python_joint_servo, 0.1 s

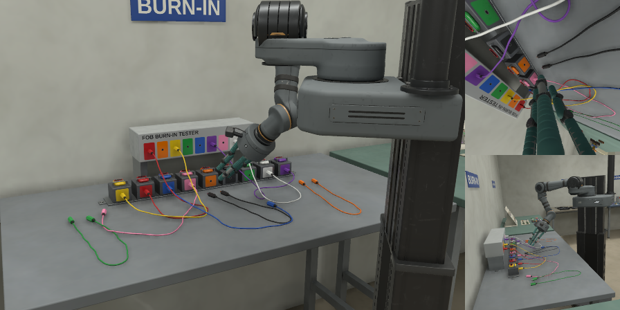R joints 15 74 85 121 -26 -73 85, 405 -359 96, 64 -33 -69, -61 32 -72, 28. Torso joints 938. Base. Camera 113 973 526, 19 -95 -26, -98 -20 0
arm.servo_j([0.266, 1.294, 1.488, 2.105, -0.462, -1.268, 1.477])
arm.gripper.move(0.028)
torso.move(0.938)
base.move(0.000, 0.000, 0.000)

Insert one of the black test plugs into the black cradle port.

arm.servo_j([0.493, 1.211, 1.505, 2.002, -0.740, -1.113, 1.439])
